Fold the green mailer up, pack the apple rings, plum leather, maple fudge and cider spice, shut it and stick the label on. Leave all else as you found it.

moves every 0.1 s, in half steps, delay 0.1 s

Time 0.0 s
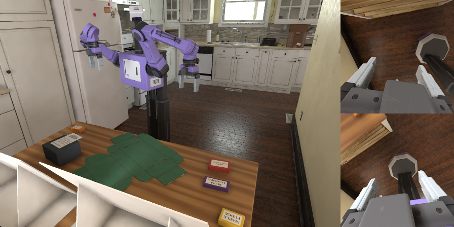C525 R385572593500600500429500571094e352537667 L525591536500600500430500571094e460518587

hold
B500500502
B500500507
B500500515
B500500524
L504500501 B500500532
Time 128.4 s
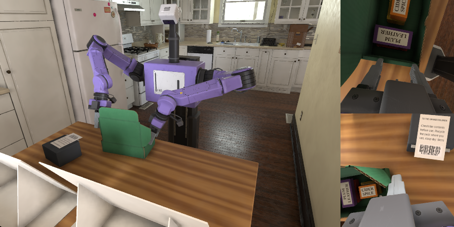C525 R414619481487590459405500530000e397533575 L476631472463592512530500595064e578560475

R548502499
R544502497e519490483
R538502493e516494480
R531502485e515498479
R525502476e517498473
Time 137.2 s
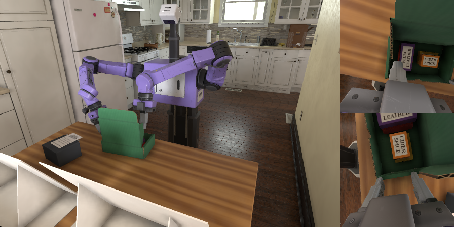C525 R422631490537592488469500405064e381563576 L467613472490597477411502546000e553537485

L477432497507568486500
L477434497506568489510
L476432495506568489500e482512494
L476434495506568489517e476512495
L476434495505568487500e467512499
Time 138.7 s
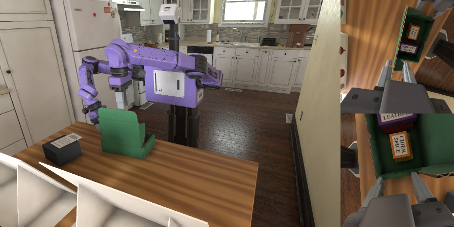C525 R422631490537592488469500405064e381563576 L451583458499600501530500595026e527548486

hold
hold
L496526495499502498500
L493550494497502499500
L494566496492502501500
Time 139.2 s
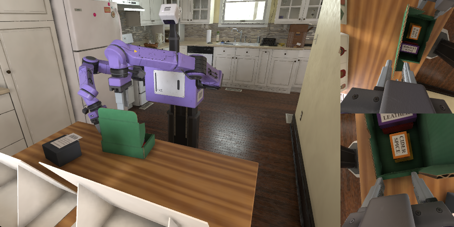C525 R422631490537592488469500405064e381563575 L450587458500600499530501595026e527550485

L495560498484502504482
L500542500473500509500e544504477
L500526500466500512500e546496480
L500514500460500513500e545490488
L498514496460500513500
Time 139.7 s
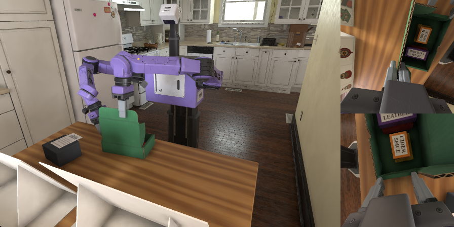C525 R422631490537592488469500405064e381563575 L450595458493597478530523593008e536550481

L498512494460500513500
L498512494460500513500
L497512493458500513500
L497512493458500513500e519490499
L497514493458500513500e513492499
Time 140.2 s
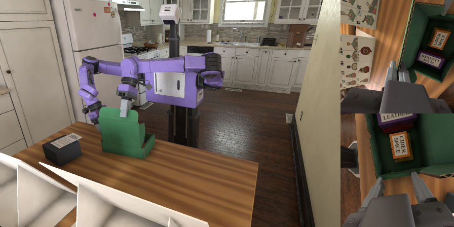C525 R422631490537592488469500405064e381563575 L450595458483584448526554580008e543546481

L498514494458500513500e507492501
L498514494458500513500e500490506
L498512496460500513500e497490508
L498512496471500508500
L498508496486500504522
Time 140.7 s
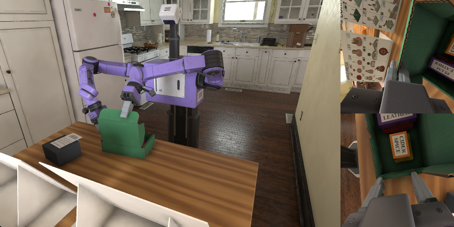C525 R422631490537592488469500405064e381563575 L450596459475562425519578559008e543543482

L498500496507500497500
L499486498525498492530
L500462504536494493500
L500444504540488498525e505488507
L498432501540482503500e499486509
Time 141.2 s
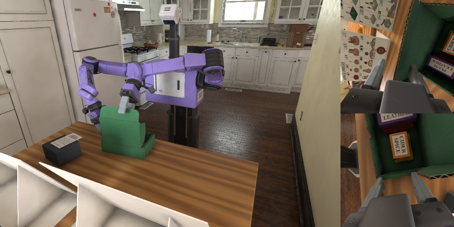C525 R422631490537592488469500405064e381563576 L450591459480575437519567572081e544542483

L498434494539476505500e491486510
L495444489537474506500
L494462485537472506500
L491484478536472504500
L488502472536470502500
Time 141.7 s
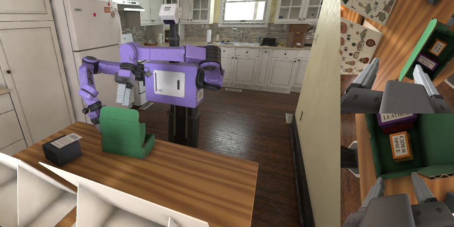C525 R422631490537592488469500405064e381563575 L450580458487590458500542591081e540540486

L490518472535470500500
L491524478530470500500
L494518485522480500500
L497510493
hold
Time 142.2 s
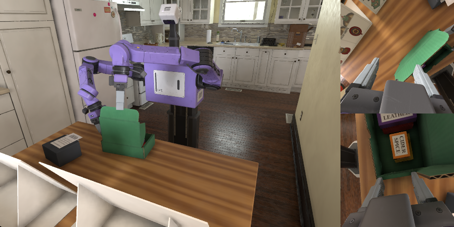C525 R422631490537592488469500405064e381563576 L449583454493597476482522596081e533543486

hold
hold
L499514503502500499500
L502524510506500498500e505512491
L505532517510500498500
L507530521514500496500
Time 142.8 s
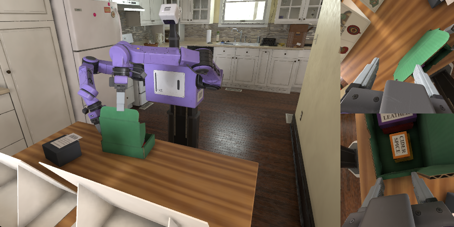C525 R422631490537592488469500405064e381563576 L449585455493597478482521596081e534544485

L507534521513500495500
L507538521513500495500
L505544517513500495500
L504548514515500494500
L503550507518500492500
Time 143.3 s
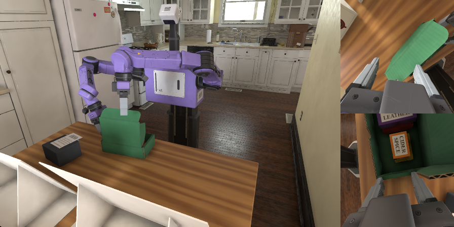C525 R422631490537592488469500405064e381563575 L451592461496599489483510598081e534546484

L502548504520500491497
L498544496515504494500
L500540494507512495494e493528490
L503534501499520498500
L507530510497522499500
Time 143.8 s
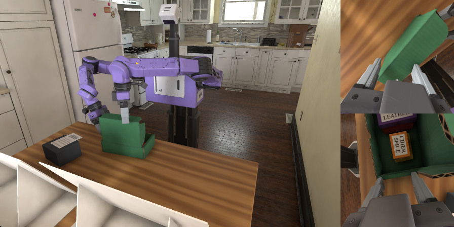C525 R422631490537592488469500405064e381563576 L451600462500600501487499599072e533552482

L506522508497516499500
L503514503
L500508496499504498500
hold
hold
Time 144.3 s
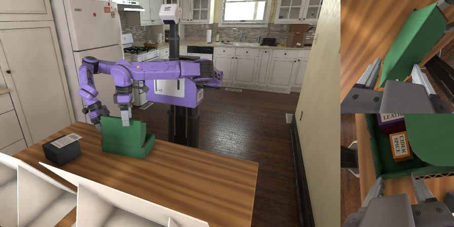C525 R422631490537592488469500405064e381563575 L452603464499600500496500600072e534553481

L505514513496512500490
L511524532491526499480
L515534546486536502500e533506486
L518540547484540503493e532512484
L517546545481538501500e529514486
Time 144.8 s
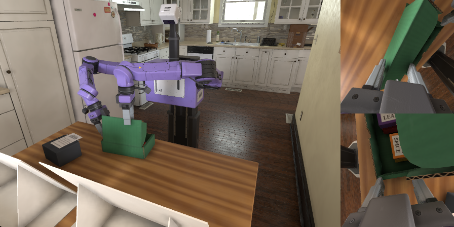C525 R422631490537592488470500405064e381563576 L454607470498600494512506599046e539553479

L513550542481534501500
L510550533479522502500
L508550525480510504500
L505548517481504506500
L503546512481500506500
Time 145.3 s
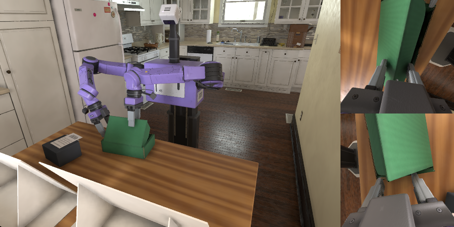C525 R422631490537592488469500405064e381563575 L457616479493598479530522593046e543554477

L501542508481500506500e498508496
L502538506483500505500
L502534504486500504500
L502530504491500504500
L503524507496500502500
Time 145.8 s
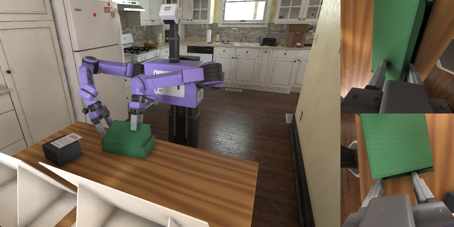C525 R422631490537592488470500405064e381563575 L458623482489593465529536589046e542555477

L503518512502500499503
L505514517509500496500
L508512523515500494500
L508516523518500492500
L505520517521500493500
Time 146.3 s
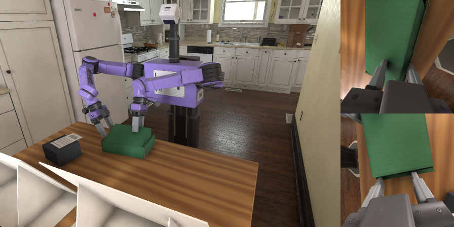C525 R422631490537592488470500405064e381563576 L459627486490595469529532590046e542555477

L502526510521500493500e501528491
L500526504521500493500
L499524503
L499518498
hold
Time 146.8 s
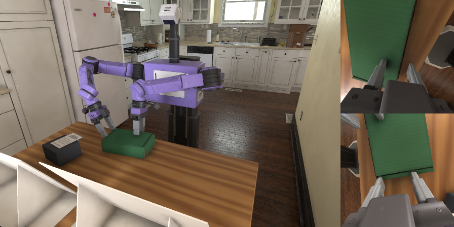C525 R422631490537592488470500405064e381563576 L460631488494598482530518593049e542560476

L499508498502500499500
hold
hold
hold
R498498501 L501462493500498500500
R496480500498500505500 L505426487502492499500e518462507
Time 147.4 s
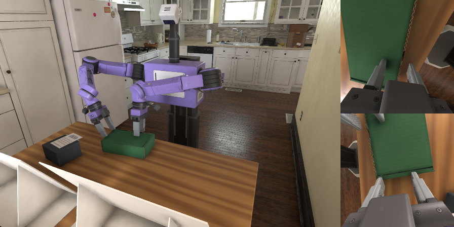C525 R422631490537592488470500405064e381563576 L460631488495598483530518594049e542560476

R472476496485508517500 L510424483503476501500e519458509
R449482493469518530500 L515454483505456502500e514470507
R431494490460524539500 L516482482506444504500
R425498488457526542500 L517492478506438504494
R423498487457526542500e489514557 L518498475508438503500
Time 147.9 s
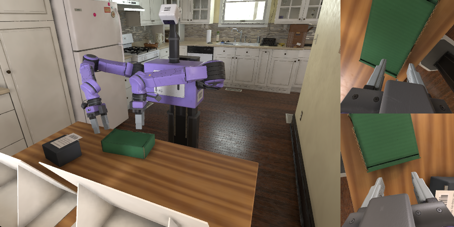C525 R411628488513593465461472412064e379561586 L463620484498599485498515599043e546552478

R424496489457526542493 L519500473508438503494
R424494491457526542500 L521500472508440503500e514490503
R424492491457526542493 L521498474506440504494e516490502
R429490491457524542500 L521498474506440504500e516490502
R437490490457524542492 L521500474505440502500e514488503
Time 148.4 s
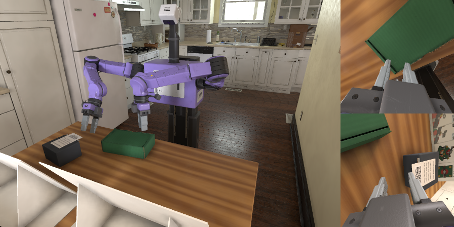C525 R394627486476574437461433436050e377566596 L468620477501600491452509587031e549548478

R459488485457526542500 L519500473506440504500e514488503
R484484478459526541500 L519500473508438503500e515488505
R506482478466518532500 L519498473508438503500e517488504
R515486483478512520500 L521500474508440503500e517490504
R510492493489506509500 L521500474506440504500e517490504
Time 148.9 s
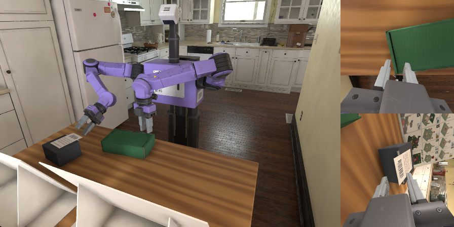C525 R390623482448544427474410464042e377569589 L472620471501600497416503554031e553546479

L518498477506444504500e517490504
L513498484503460501500e510494502
hold
L501500497500496500500
hold
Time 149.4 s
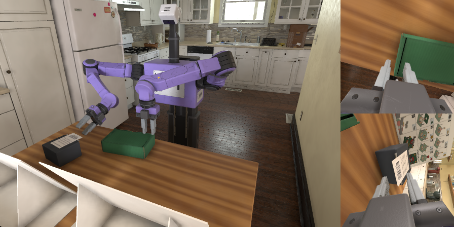C525 R390623482447542426475409466042e377569588 L475620468500600500404501530031e555545480

hold
hold
hold
L501500502
R501500502 L502500504
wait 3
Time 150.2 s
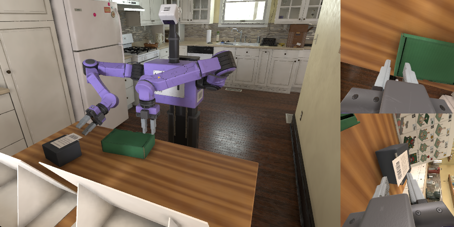C525 R390623482447542426475409466042e377569588 L475619468500600500405500530031e555545480

hold
R491502489
R483502475
R476504464
R477504466
R484504477
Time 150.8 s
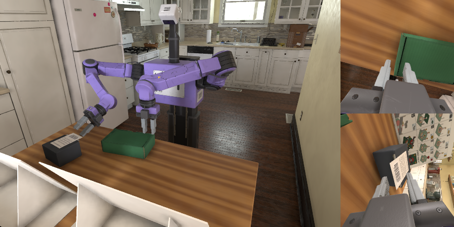C525 R387624477447542427475409466042e378569585 L475619468500600500405500530031e555545480

hold
hold
hold
R501500502500500500460
R500500500500500500460
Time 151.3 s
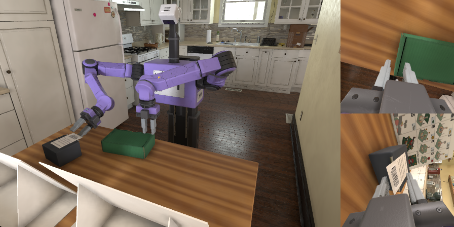C525 R386624475447542426475409466039e378569584 L475619468500600500405500530031e555545480

R500500500500500500476
hold
hold
hold
R501490502
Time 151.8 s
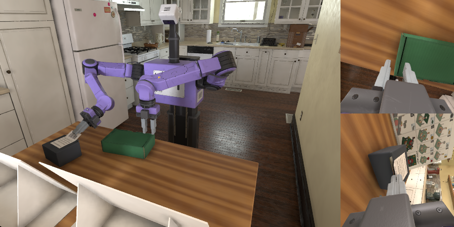C525 R386624475447542426475409466000e378569584 L475620468500600500405500530031e555545480

R502478504
R502460504
R502450506
R504438505
R504434505
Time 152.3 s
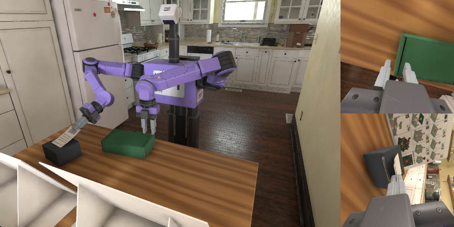C525 R386615476447542426475409466000e378566587 L475619468500600500405500530031e555545480

R503432503e501484519
R503438503e501488517
R503456503
hold
hold
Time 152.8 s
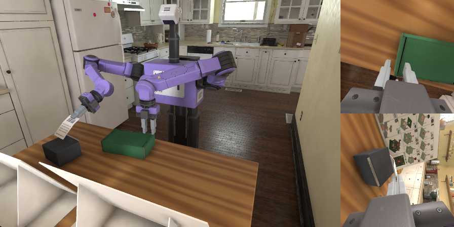C525 R387603477447542426475409466000e378563590 L475619468500600500405500530031e555545480

hold
hold
hold
R518502497500484500500
R537504495500466500500
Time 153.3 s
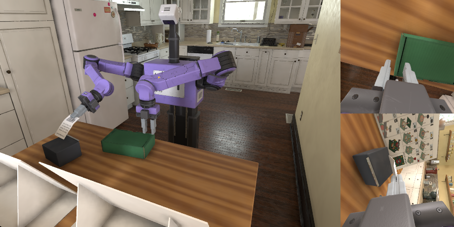C525 R388604477449542425476409465000e378563591 L475620468500600500405500530031e555545480

R548506495498454501500
R550506496498450501500
R552506495500450500500
R554506494500450500500
R554508494500450500500
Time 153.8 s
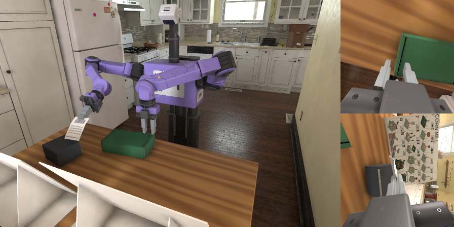C525 R399605475479542412490409459000e377567600 L475619468500600500405500530031e555545480

R553510497500450500500
R551508498500450500500
R552506500500452500500
R554506499500452500500
R561508500500450500500
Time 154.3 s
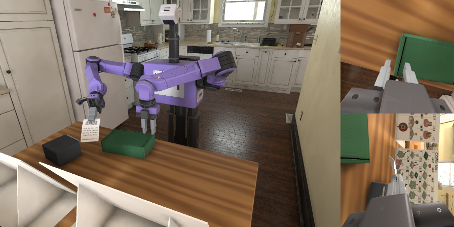C525 R411607475514542411507409458000e377565602 L475620468500600500405500530031e555545480

R554506499500454500500
R539502499498462501500e569336427
R527498502498466501500e577358426
R536504504500460500500e566408426
R546508507500454500500e556442426
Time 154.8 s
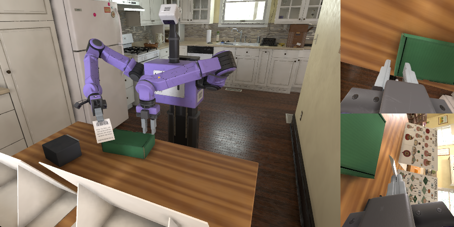C525 R421608475542542419520409463000e390537588 L475620468500600500405500530031e555544480

R551510507502450499500e542468430
R551510509502450499500e532486437
R553508508502450499500e521500441
R551508509500450500500
R549506508500452500500e522508439
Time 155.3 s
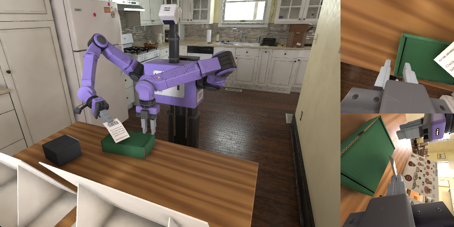C525 R433610477570542442533409473000e398533573 L475619468500600500405500530031e555545480

R547508508500452500500e534504431
R547508508500452500500e547502426
R543506508500456500500e547504430
R531504506500468500500e535504450
R519502503499482498500e522502469
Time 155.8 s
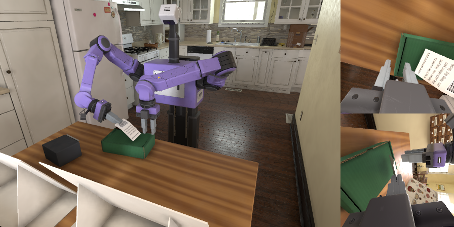C525 R442612478585543470540410486000e407534559 L475620468500600500405500530031e555545480

R508500503499492498500e510502487
hold
hold
hold
hold
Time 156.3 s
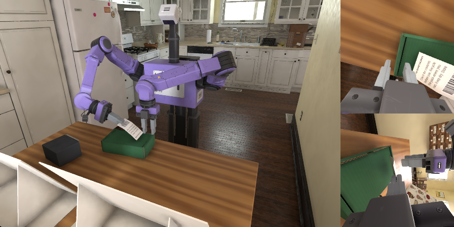C525 R443612479587542473540409488000e408534557 L475620468500600500405500530031e555545480

R500514500e508502488 L491502504
R500526500e515506479 L480504509
R497536499 L462508514
R494536500 L448512516
R488536503 L439516519
R485536506 L437518520
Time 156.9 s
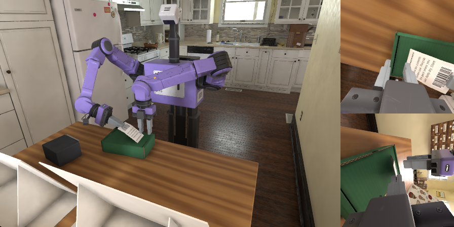C525 R443618479587542473540409488000e409537553 L468621471500600500405500530031e546545481

R485534506 L441520520e444518506
R487534505 L451524517e451522503
R488532503 L463530511
R492530501e502516484 L475530506
R494520502 L486528504
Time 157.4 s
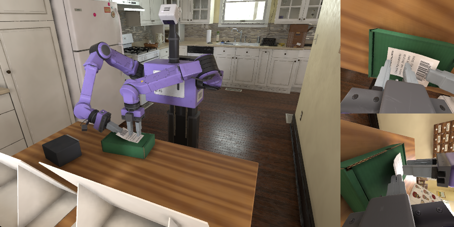C525 R440626480587542473540409488000e406542551 L456627474501600500405501530031e536549482

L494526502
L500522500
L501516502
R500500500 L502514499
L502514499
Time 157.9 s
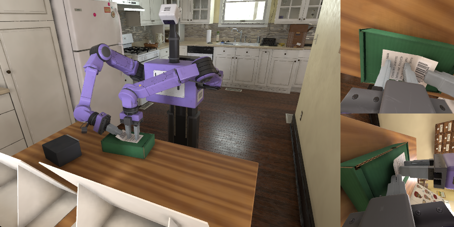C525 R439627480586542472541409488000e407543550 L455630475499600499405500530031e535551481

hold
hold
R499498498502498499515
R499494498504498498500
hold
R492498501
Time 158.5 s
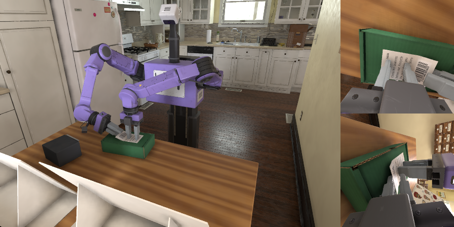C525 R440627480587542473540409488015e407542550 L455630475499600499405500530031e535551481

R482496503
R468492507e503492503 L502512499
R453482511e506488504 L500500500
R438472518e509484507 L498486501
R422460522e504482514 L485472506
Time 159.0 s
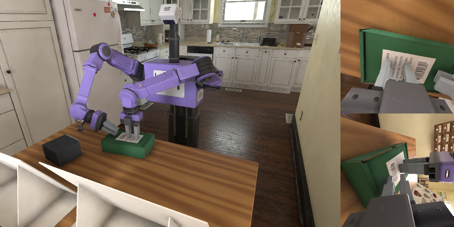C525 R431624482587542473540409487015e408541551 L455630475500600499405500530031e535550482

R414450528500500500525e500482515 L466464512
R408444530e500486511 L448472520
R407446531500500500540e495492513 L438490522
R417454524500500500540e496498506 L449512517
R432462520500500500530e493500505 L469526509
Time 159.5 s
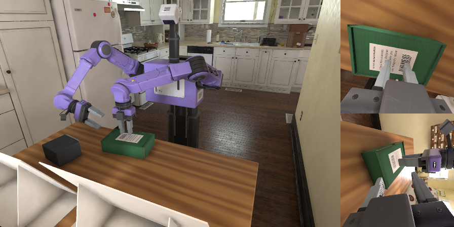C525 R411612488586542473540409487080e407538554 L444626478501600500405501530031e525551486

R462476512 L488530503
R484488504 L498528501
L500522500
L500518500
L500514500
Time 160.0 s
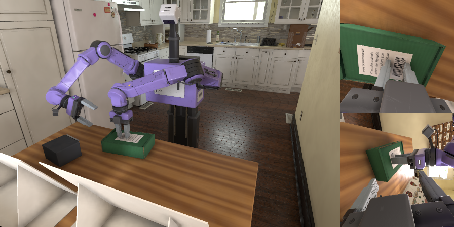C525 R406609490586542473541409487094e407538554 L442630479500600499405500530031e523554486

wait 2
R499502498
L500508500
L504478498e508494499
L509444496e519480499
L532422489
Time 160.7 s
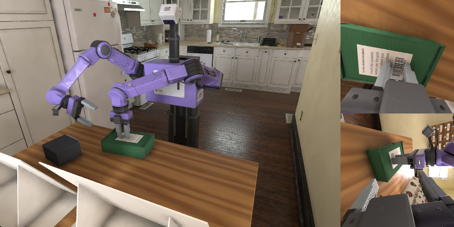C525 R406609490587542473540409487094e407538554 L443629478500600499405500530031e524552486

L560428483
L582446478
L592462472502500499532e589470480
L595470468e594478480
L592476470502500499540e591484485
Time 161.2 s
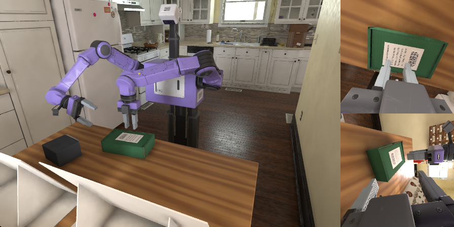C525 R406609490587542473540409487094e407538554 L458615474500600500405500530045e542544483

L571480479499500498534e569486493
L547488487
L522494495
L507500497
hold
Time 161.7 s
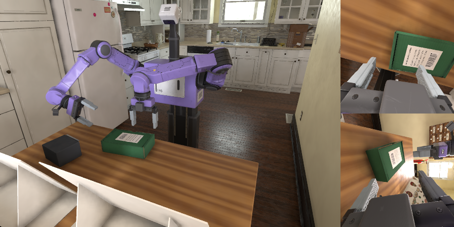C525 R406609490586542473540409487094e407538554 L470612470500600499405500530094e552542482

hold
hold
hold
hold
hold
